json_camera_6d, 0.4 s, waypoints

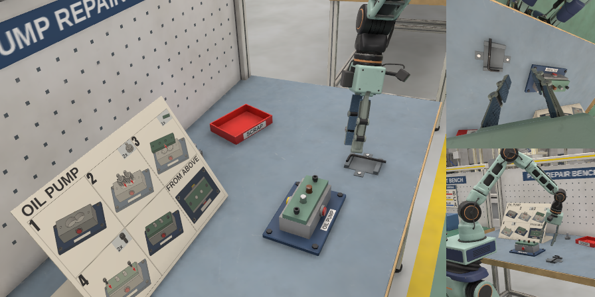R 318 -20 1005, -7 95 29, -4 29 -96, 55. Base. Camera 702, -11 -81 -57
{"arm": {"position": [0.318, -0.020, 1.005], "rotation": [0.996, 0.082, -0.021, -0.044, 0.290, -0.956], "gripper": 0.055}, "base": [0.000, 0.000, 0.000]}

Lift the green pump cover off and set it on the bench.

{"arm": {"position": [0.251, 0.023, 0.954], "rotation": [0.884, -0.213, 0.416, 0.467, 0.379, -0.799], "gripper": 0.076}, "base": [0.000, 0.000, 0.000]}
